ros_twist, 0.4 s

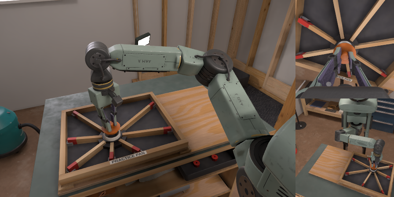R 676 197 102, -1 0 -100, 15 -99 0, 18. Base. Camera 157 365 545, 71 -45 -55, -55 -83 -3

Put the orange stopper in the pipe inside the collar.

twist: {linear: {x: 0.001, y: 0.000, z: -0.033}, angular: {x: 0.00, y: 0.00, z: 0.00}}
gripper: {position: 0.000}
cmd_vel: {linear: {x: 0.000, y: 0.000}, angular: {z: 0.000}}
